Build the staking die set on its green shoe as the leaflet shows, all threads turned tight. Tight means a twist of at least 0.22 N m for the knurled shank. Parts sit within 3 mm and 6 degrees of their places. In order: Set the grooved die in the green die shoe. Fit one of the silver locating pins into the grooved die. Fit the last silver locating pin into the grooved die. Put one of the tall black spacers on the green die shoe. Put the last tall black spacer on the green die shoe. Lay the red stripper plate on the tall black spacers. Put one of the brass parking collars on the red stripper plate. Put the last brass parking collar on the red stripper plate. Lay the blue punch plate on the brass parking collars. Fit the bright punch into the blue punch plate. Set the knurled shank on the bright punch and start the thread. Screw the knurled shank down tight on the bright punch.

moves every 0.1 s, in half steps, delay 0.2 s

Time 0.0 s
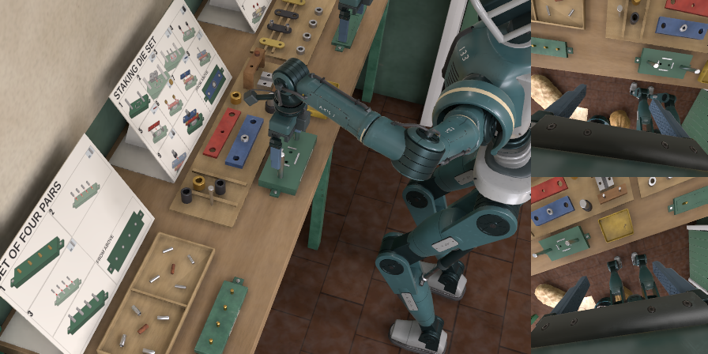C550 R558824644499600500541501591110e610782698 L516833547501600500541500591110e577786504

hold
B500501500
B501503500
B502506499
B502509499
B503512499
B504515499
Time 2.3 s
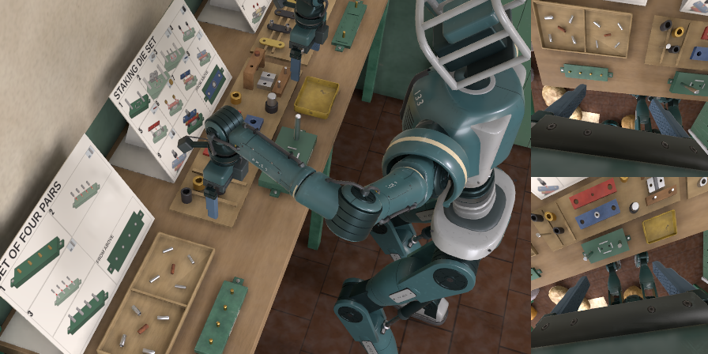C550 R525824605499600500544501590110e578782655 L481833509501600500543500590110e538786463

B510539497
B510538497
B510538497
B509536497
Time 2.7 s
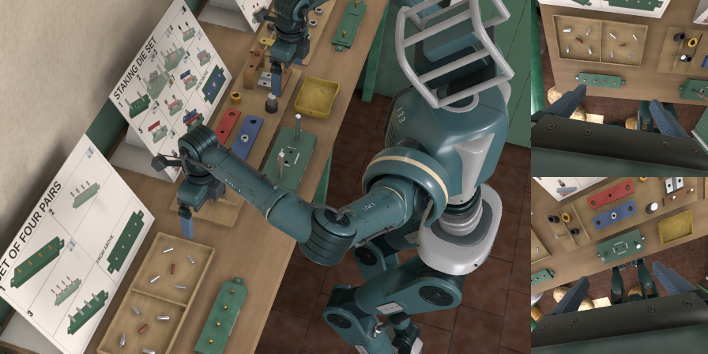C550 R514824593499600500545501590110e567782642 L469833497501600500544500590110e526786450

B509535497
B508533497
B508532497
B508530498
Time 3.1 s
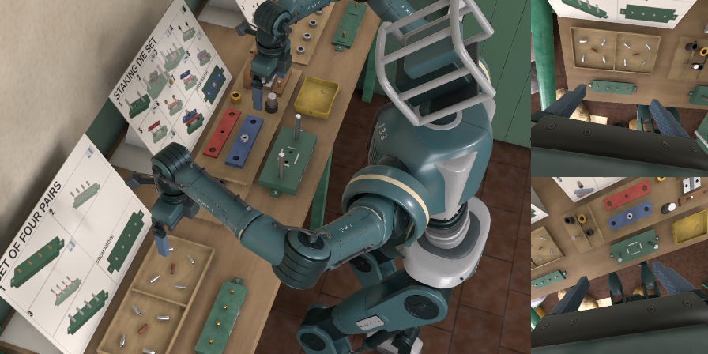C550 R504824581499600500545501589110e558782631 L458833486501600500545500589110e515786439

B507528498
B506525498
B506522498
B505520498
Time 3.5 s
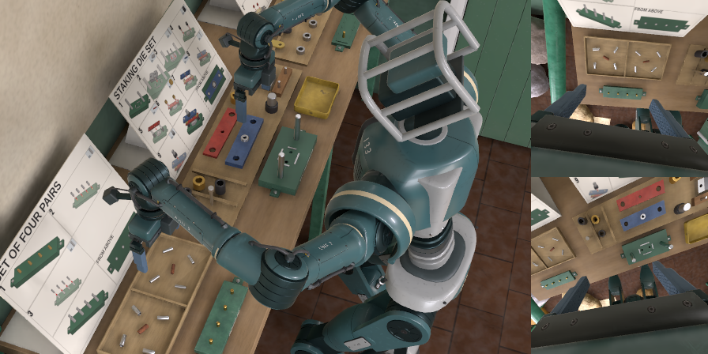C550 R496824572499600500546501589110e550782622 L448833477501600500546500589110e506786430

B504518499
B504515499
B503511499
B502508499
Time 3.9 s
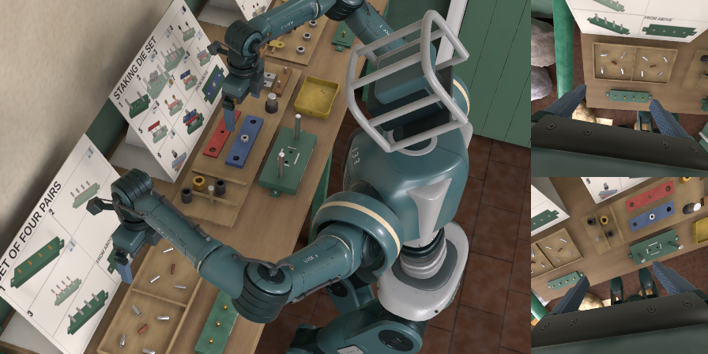C550 R490824566499600500546501589110e545782616 L443833471501600500546500589110e500786424

B501506500
hold
hold
hold
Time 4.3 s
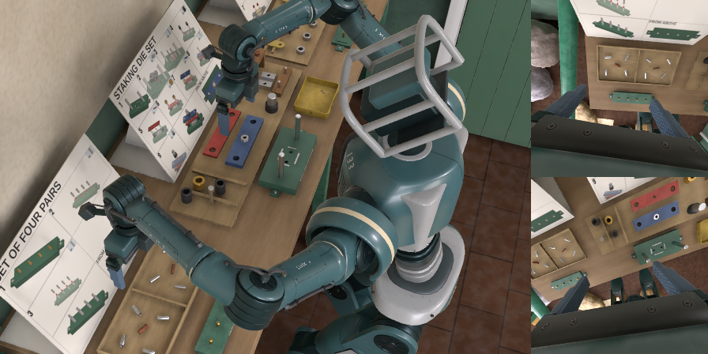C550 R488824563499600500547501588110e543782614 L440833469501600500546500589110e498786422

hold
hold
R503504508500506498464
R506510518498514498500
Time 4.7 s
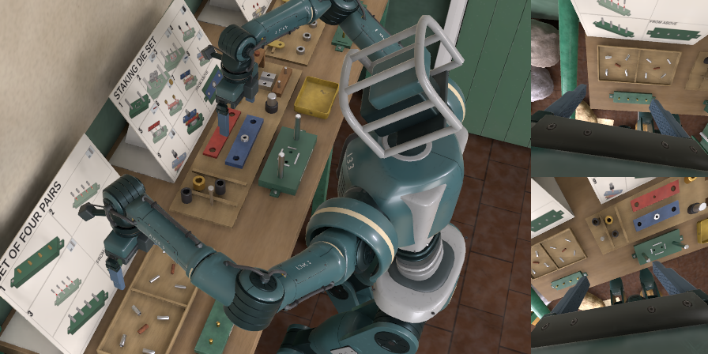C550 R488824564499600500547501589110e543782614 L440833469501600500546500589110e498786422

R511516527498524496500
R511520535497532494500
R512522539495536494500
R514524541495536494500
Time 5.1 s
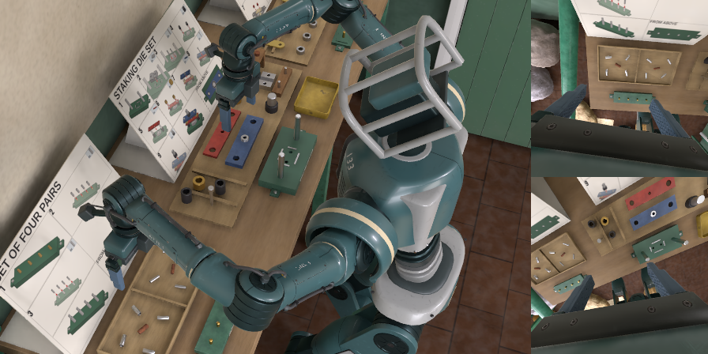C550 R490826568501600498558500581083e546783618 L440833469501600500546500589110e498786422

R514522543495536494500
R514522543495536494500
R514522541494536497500
R514524541494536497500e531508531
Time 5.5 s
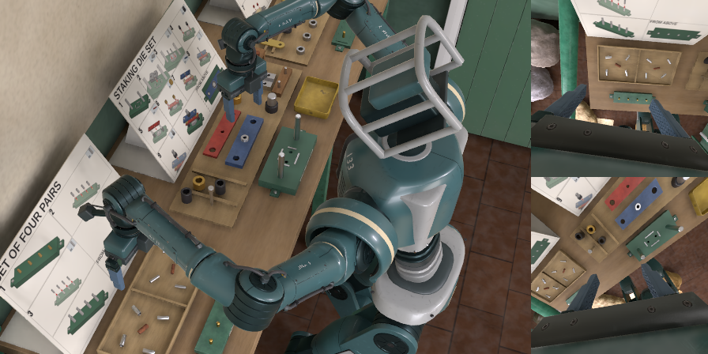C550 R492831577505600494578500563074e551786626 L440833469501600500546500589110e498786422

R512524541496538496500
R512522539494536497500
R512522541494536497500
R512524543494536499500
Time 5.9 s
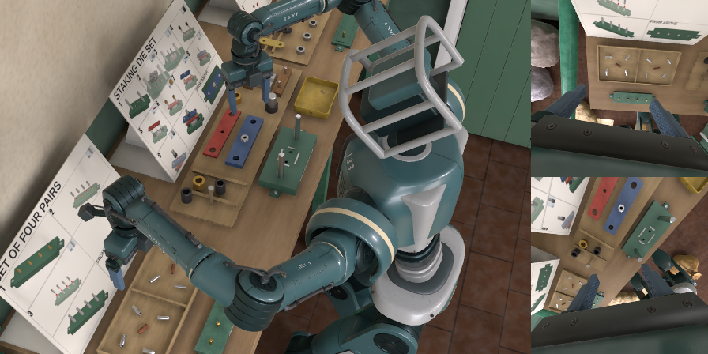C550 R495836586504599488592501539074e557788633 L440833469501600500546500589110e498786422

R512524541494536499500
R512522539494536499500
R510522541494536499500
R510522541492536501500
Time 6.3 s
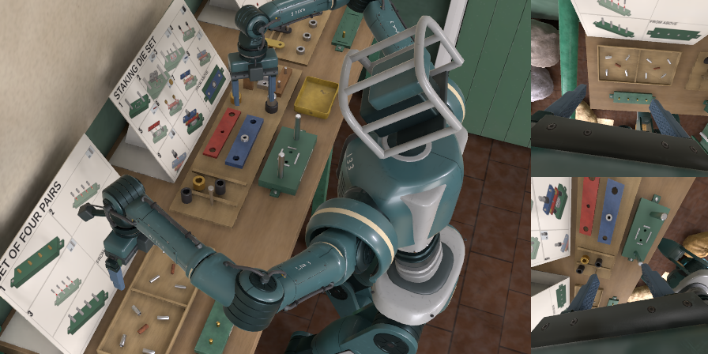C550 R498842595502598482599500512074e565792639 L440833469501600500546500589110e498786422

R510524541492536501500e540512522
R510524541494538501500
R510522541494536501500
R510522541494536503500
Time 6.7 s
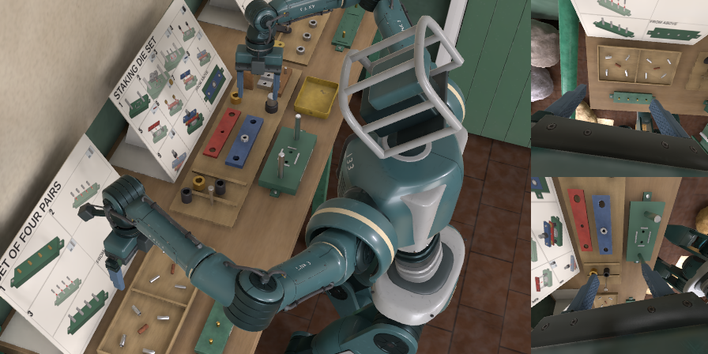C550 R500847604496597476599500484074e574795644 L440833469501600500546500589110e498786422

R510524541494536503500
R510522543494536503500
R510522543494536503500
R510522543494536503500
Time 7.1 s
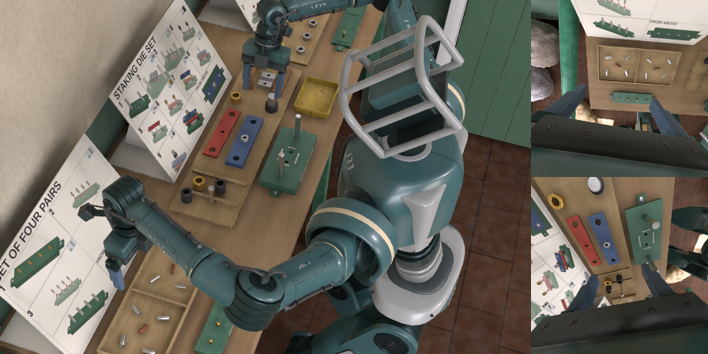C550 R502852613487596474591501458074e583800648 L440833469501600500546500589110e498786422

R508522543494536505500
R508522543494538505500
R510524543494538505500
R510524543497536506500e541512504
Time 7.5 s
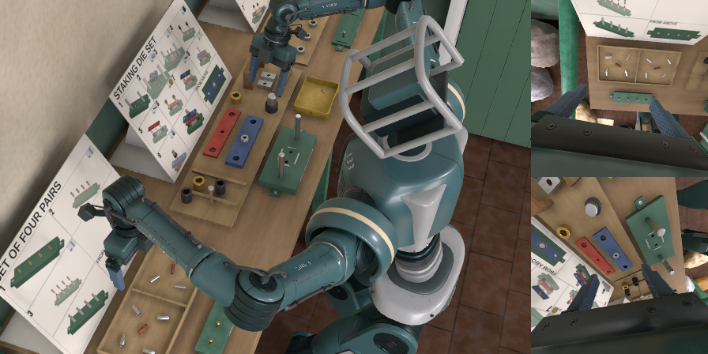C550 R504856623477594474575500434074e592804650 L440833469501600500546500589110e498786422

R508522543497536506500
R508520545497536506500
R510524545497536506500
R510524545497536506500
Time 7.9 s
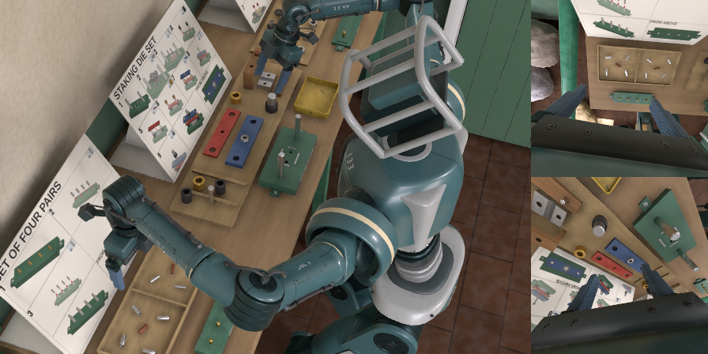C550 R506861632467592479554500416074e600808651 L440833469501600500546500589110e498786422

R508522545499536506500
R508522545499536506500
R510522545499536506500
R511522547499538506500
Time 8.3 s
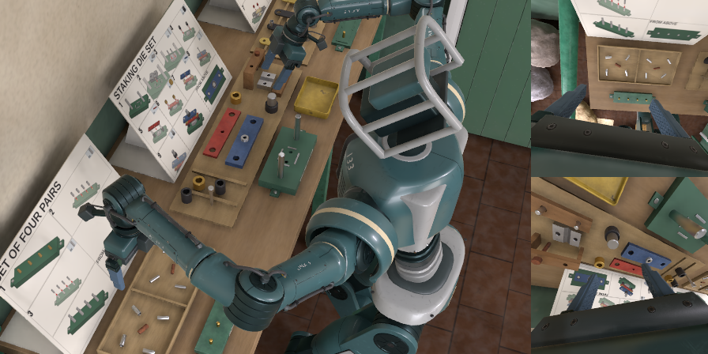C550 R508866642458590487530500404074e607812651 L440833469501600500546500589110e498786422

R511522547499538508500
R511524547501536508500
R511526549501536506500
R511528549501536506500
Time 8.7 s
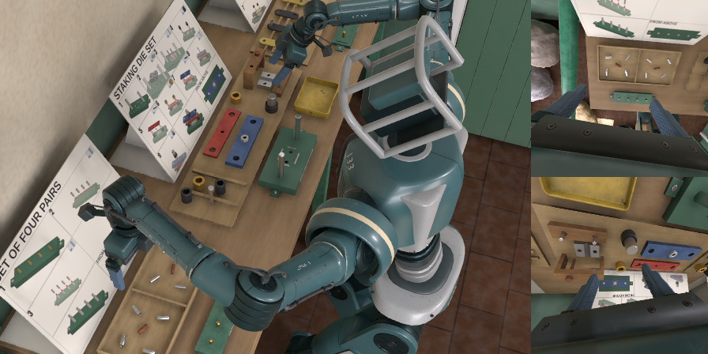C550 R511871653451587499502500400074e613815650 L440833469501600500546500589110e498786422

R510530543503534506500
R509532535503528506500
R506534523502518504500
R505534512500508502500
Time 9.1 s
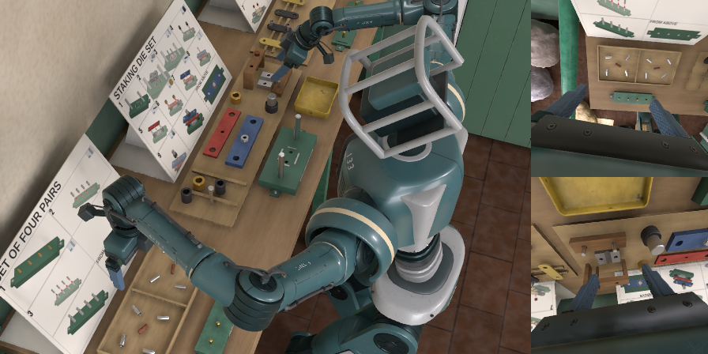C550 R513878662448585513476500403074e615817650 L440833469501600500546500589110e498786422

R502520504
R500506500
hold
hold
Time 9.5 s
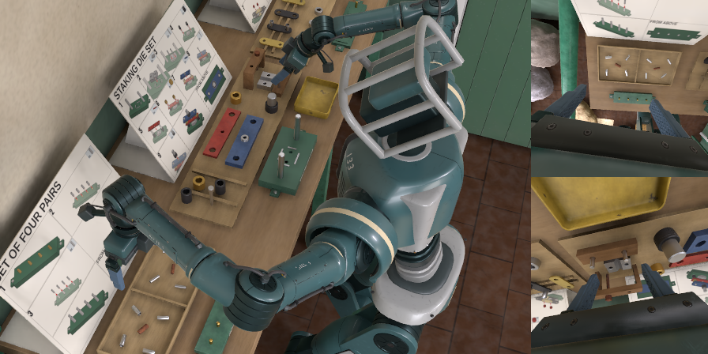C550 R514883665448584516471500404074e615818650 L440833469501600500546500589110e498786422

R488514505
R477530510
R471542513500502500500
R473542513
R479532510
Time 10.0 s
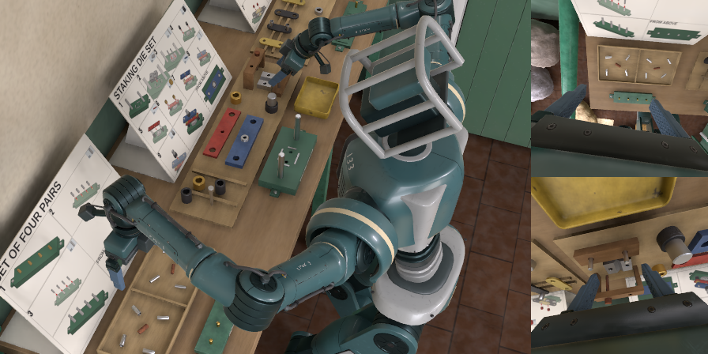C550 R510887666448584516470500404074e609818651 L440833469501600500546500589110e498786422

R486522505
R492512501
R498504500
hold
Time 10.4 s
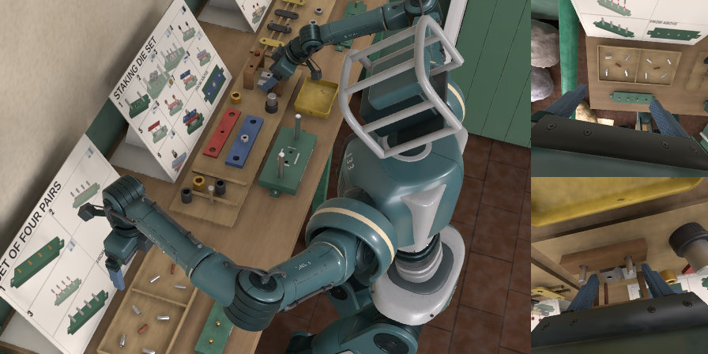C550 R506894668448584516470500405074e604819652 L440833469501600500546500589110e498786422

R500498500500500500460
R500500500500500500460
R500500500500500500460
R500500500500500500460
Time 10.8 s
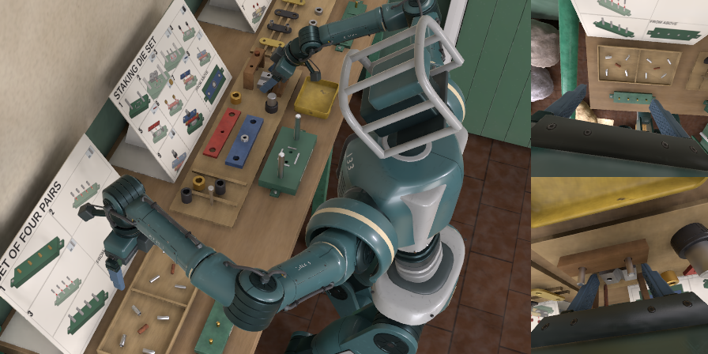C550 R506894668448584516470500405066e604819652 L440833469501600500546500589110e498786422

R500500500500500500490
R500500500500500500490
R500500500500500500490
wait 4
R500482500
R500460500
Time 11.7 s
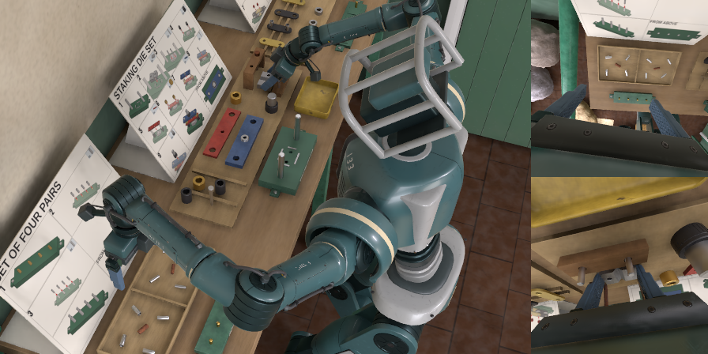C550 R506894668448584516470500405056e604819652 L440833469501600500546500589110e498786422

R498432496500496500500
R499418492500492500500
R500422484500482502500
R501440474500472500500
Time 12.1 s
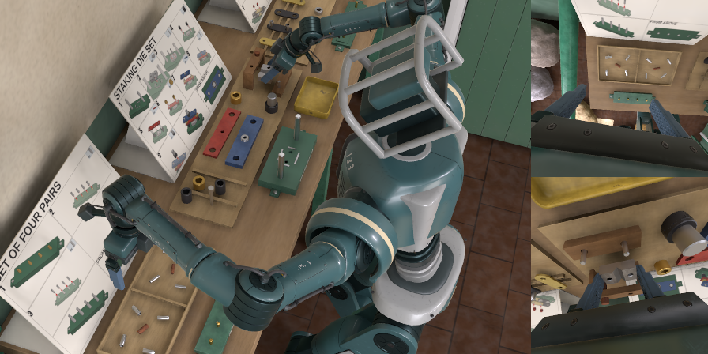C550 R506882667448584515472500404056e607817651 L440833469501600500546500589110e498786422

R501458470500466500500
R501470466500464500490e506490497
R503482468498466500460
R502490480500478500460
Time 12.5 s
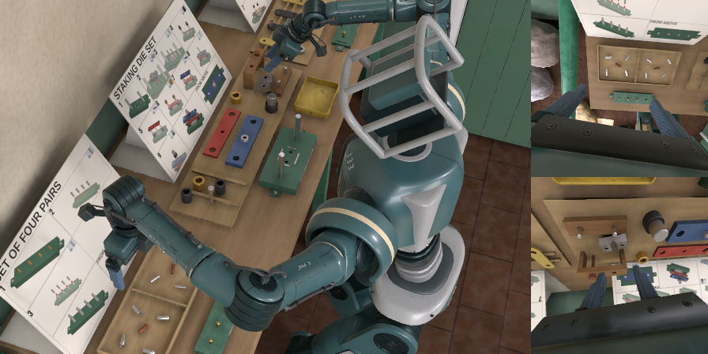C550 R507871661446584502496500400045e610815651 L440833469501600499546500589110e498786422

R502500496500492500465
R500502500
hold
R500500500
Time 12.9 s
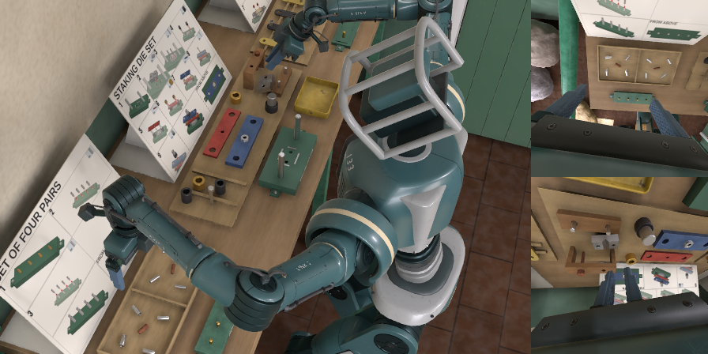C550 R507870658446584497506500400008e611815651 L440833469501600500546500589110e498786422

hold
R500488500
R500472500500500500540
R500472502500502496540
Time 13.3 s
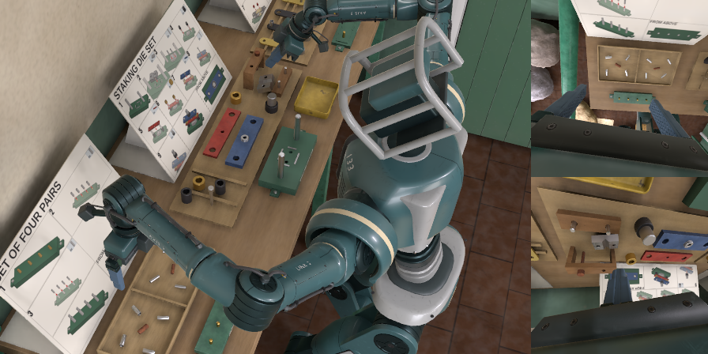C550 R507869658446584497506500400000e611815651 L440833469501600499546500589110e498786422

R501484506501506490540
R499510510500510482540
R499532512500512476540
R501546512499514472540
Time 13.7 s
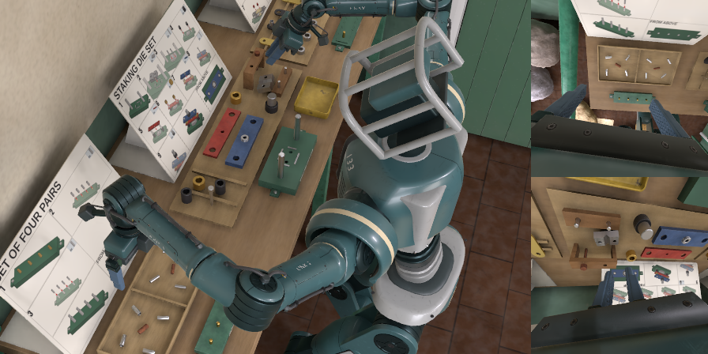C550 R507866660452588499502500400030e608813651 L440833469501600500546500589110e498786422

R501550514499516472535
R501548514499516472500
R501544512499514472500
R501534508498510480500
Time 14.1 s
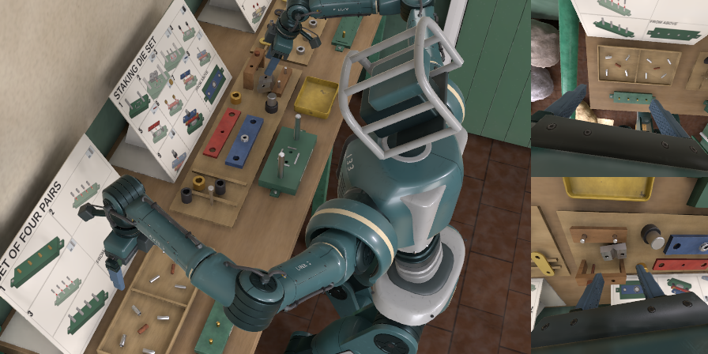C550 R507877662471596502490499400066e596811651 L440833469501600499546500589110e498786422

R501524506499508486500
R500512504499504492500
hold
hold
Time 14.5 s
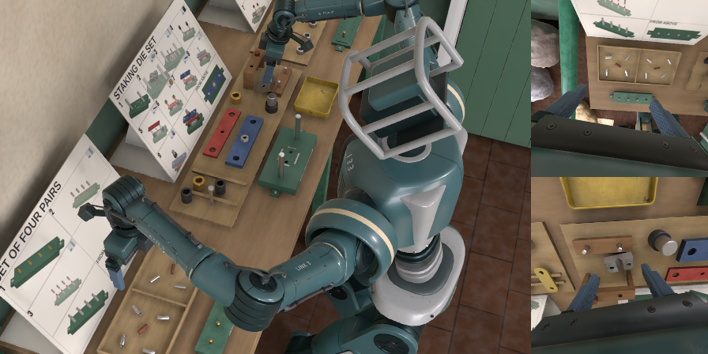C550 R507882664483599502484500401074e588811651 L440833469501600500546500589110e498786422

R498512500e494496499
R496528498500502500500
R494536499
R494538501
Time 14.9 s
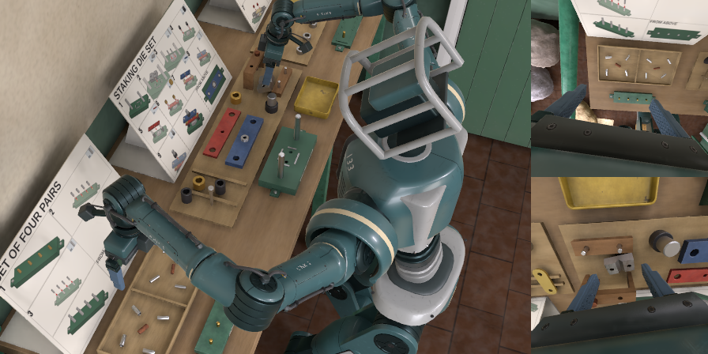C550 R506885664483599502484500401074e587811651 L440833469501600500546500589110e498786422

R494530501
R496520500
R498510500
hold
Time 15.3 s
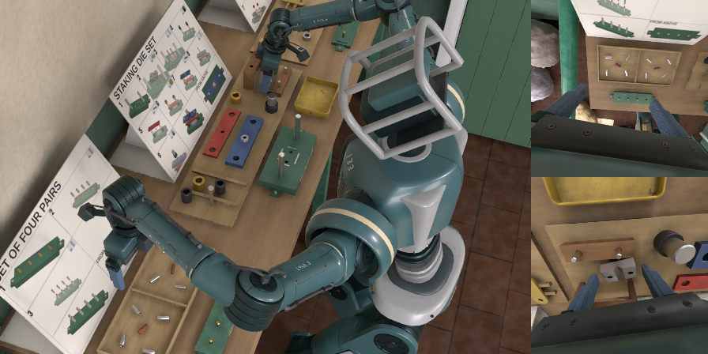C550 R505892664483599502483500401074e585813651 L440833469501600500546500589110e498786422

hold
R500500500500500502460
R500500500500500502460
R500500500500500500460
R500498500500500500460
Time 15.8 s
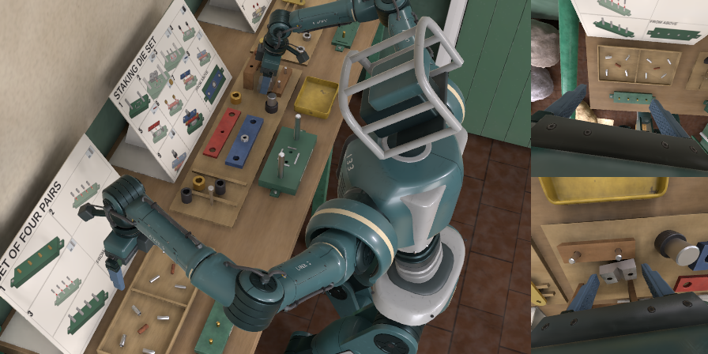C550 R505892664483598502483500401068e585814651 L440833469501600500546500589110e498786422

R500500500500500500460
R500500500500500500490
R500500500500500500490
R500500500500500500490
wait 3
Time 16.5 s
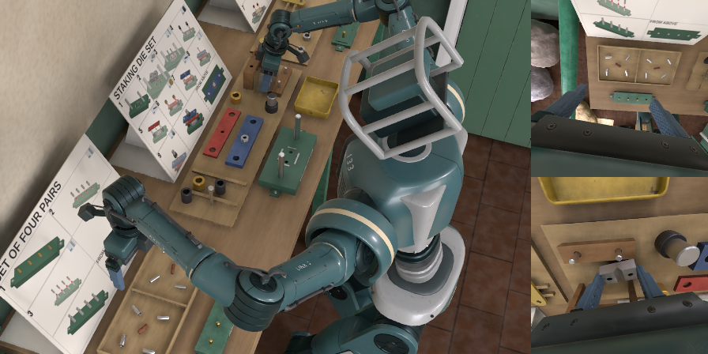C550 R505892664483598502483500401056e585814651 L440833469501600500546500589110e498786422

hold
R500480500
R500458500
R498428500
R498406498
R493396495500496500500
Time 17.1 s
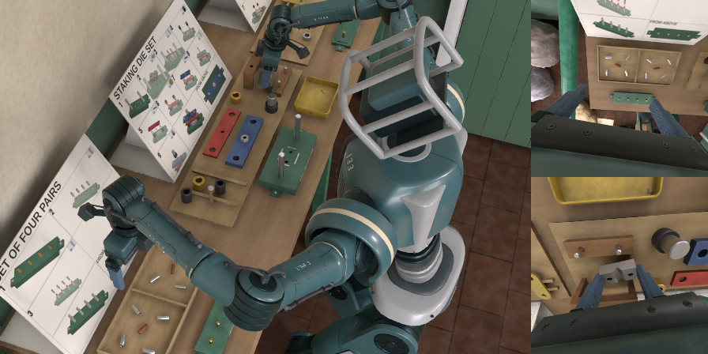C550 R505884664483598502483500401056e587811651 L440833469501600499546500589110e498786422

R489402489500490500500e499462492
R480426476500480502500
R470452465500470504500
R464476457498464504500
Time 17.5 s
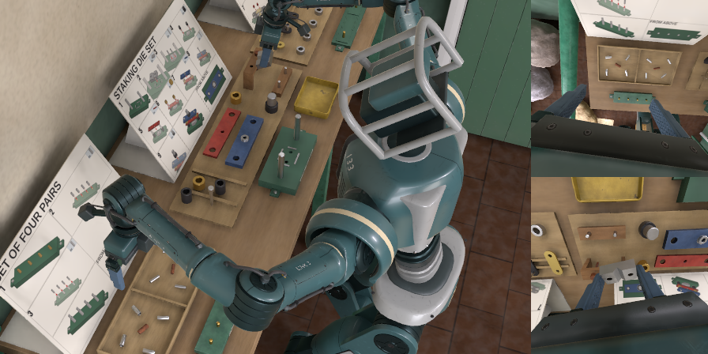C550 R503864661482598501491500400056e587804649 L440833469501600499546500589110e498786422

R462492456498464504500
R462502456498464504500
R463506455499464506500
R463510455499464506500
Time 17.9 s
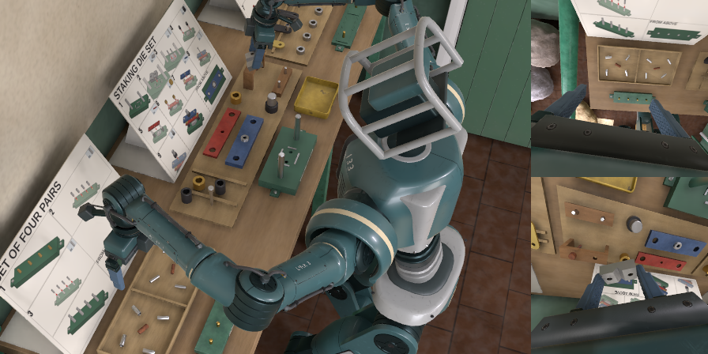C550 R495861651479598495519499402056e581804648 L440833469501600499546500589110e498786422

R463510453498462504500
R463510455496462504500
R463510453496464504500
R465510455496464504500
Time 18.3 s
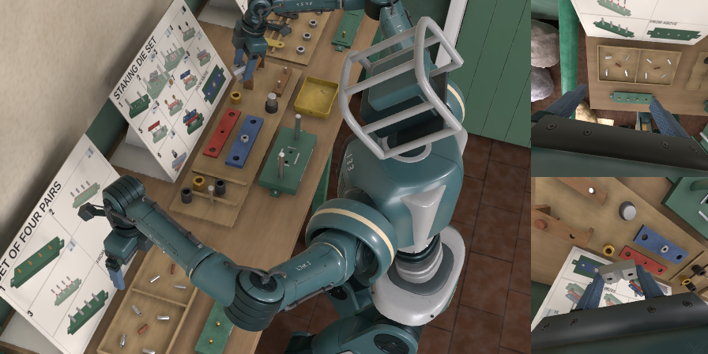C550 R487864641479597488546499411056e573806647 L440833469501600499546500589110e498786422

R465510453496464504500e458508486
R465510455496464504500e458508484
R465510455496464504500e454506480
R468510457496464504500e456510480
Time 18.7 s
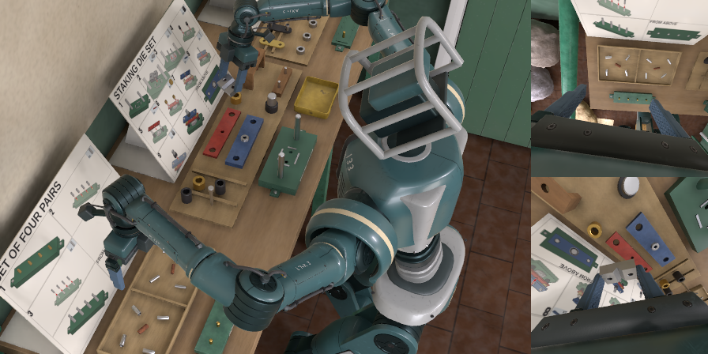C550 R479866631480596479568498427056e565808644 L440833469501600499546500589110e498786422

R470508459496464504500e456516480
R476508458496464502500
R482510460496464502500
R486510461496464502500
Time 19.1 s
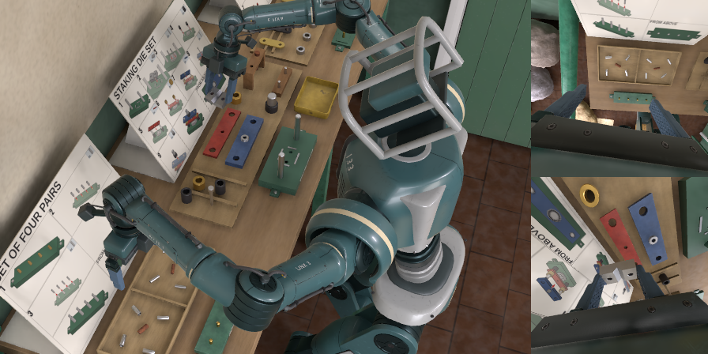C550 R472869622485595472586498448056e556811639 L440833469501600499546500589110e498786422

R490508463496464502500
R497508464496462500500
R501506468494462501500
R505508469494464501500
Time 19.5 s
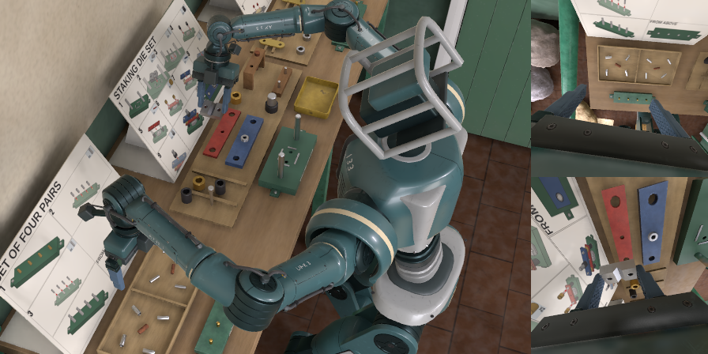C550 R470871614492594466597499474056e549814635 L440833469501600499546500589110e498786422

R511508471496464500500
R515506472496464500500
R522506474494464499500
R526506477494464499500
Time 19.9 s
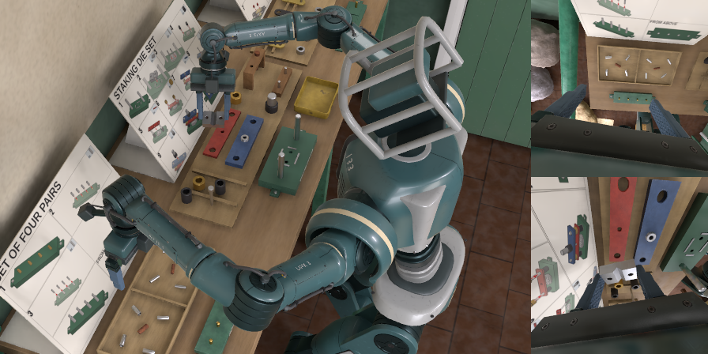C550 R472873607502593462600498502056e546817633 L440833469501600499546500589110e498786422

R530506479496462498500
R536506480496462498500
R540506482496464498500
R547504485496464498500
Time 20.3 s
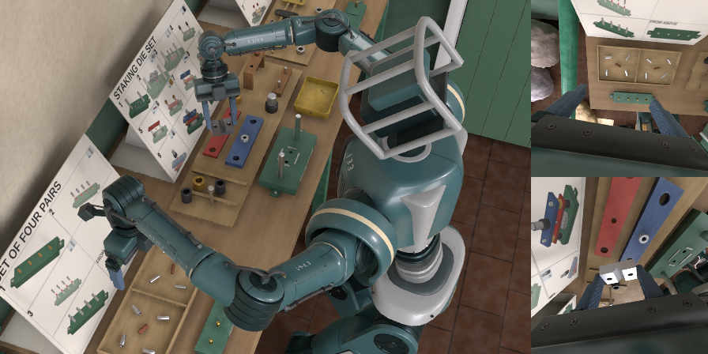C550 R479875603514591461595498530056e545818632 L440833469501600500546500589110e498786422

R551504487496464496500e513498511
R555504489496464496500e515496513
R557504490496464496500e519494514
R559504490496462496500
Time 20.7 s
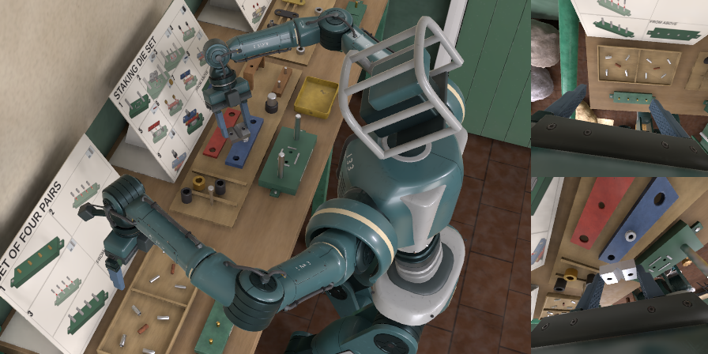C550 R490876600526590464584498555056e548818635 L440833469501600500546500589110e498786422

R559504490496462496500
R559504490496464496500
R559506490496464496500
R560506492497464494500
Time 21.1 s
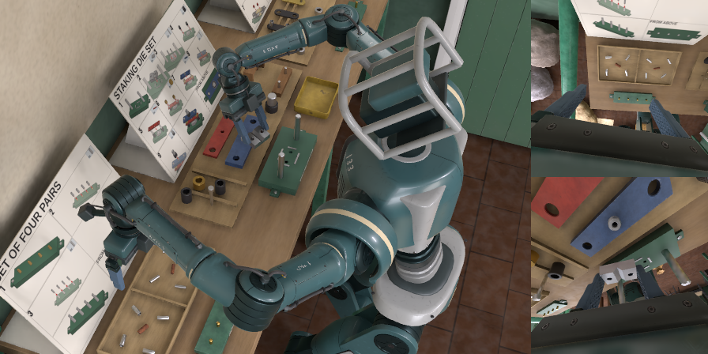C550 R503878597537588471565498576056e553819638 L440833469501600500546500589110e498786422

R558508492497464494500
R556512493498466496500
R550516493498470496500
R534520497500478496500
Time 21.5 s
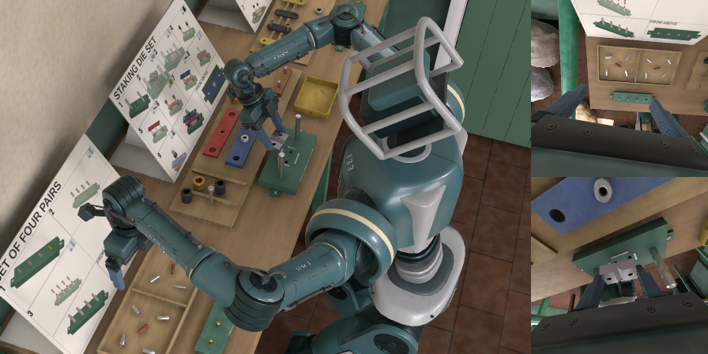C550 R515880596546587481542498591056e556820640 L440833469501600500546500589110e498786422

R516522498500488498500
R506514497
hold
R500500500
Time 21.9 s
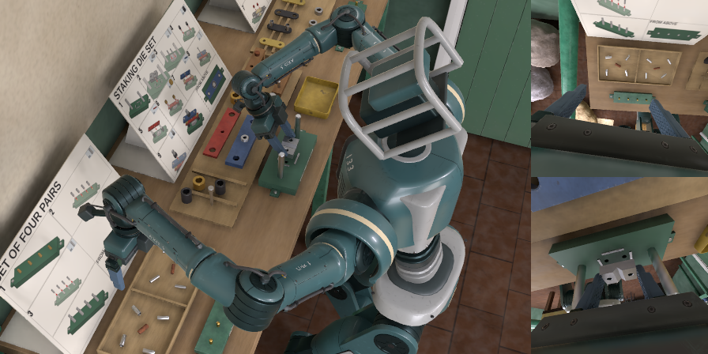C550 R520884595549586486532498595056e556822641 L440833469501600500546500589110e498786422

hold
R500500500
R500512498502500500500
R500526496502500502500e496502498
R500522498
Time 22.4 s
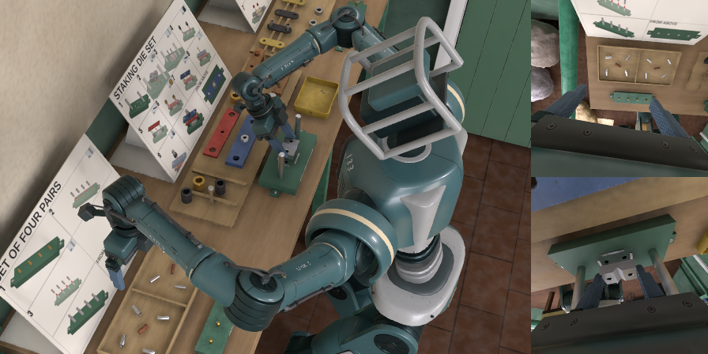C550 R520885595549586486532497595056e556822640 L440833469501600500546500589110e498786422

R498512500
R500506500
hold
R502500498
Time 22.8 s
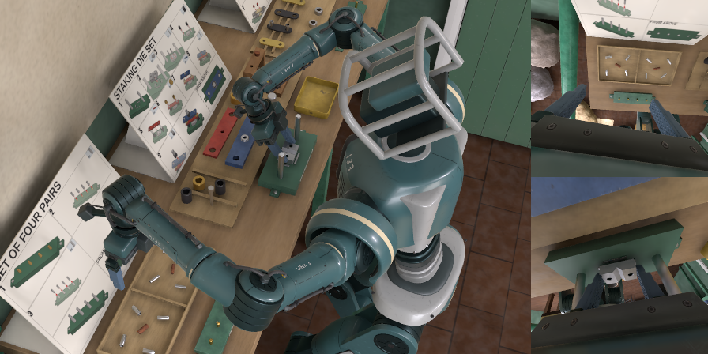C550 R520889595548586486532497595056e555823640 L440833469501600500546500589110e498786422

R502500496
R502500496
hold
R500500498496500496500
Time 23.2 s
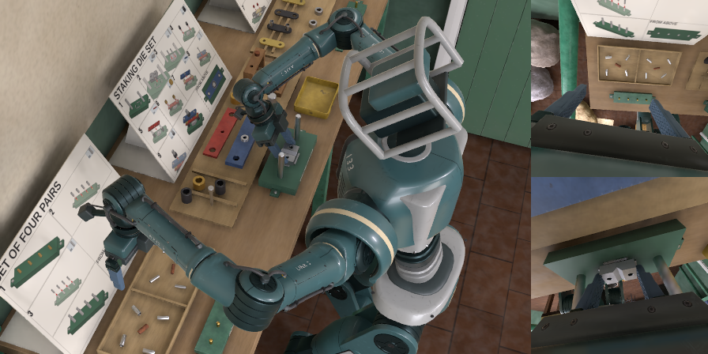C550 R520890594548587486532497595056e555823640 L440833469501600500546500589110e498786422

R500502500
R500504500496500496500
R498504500496500496500
hold
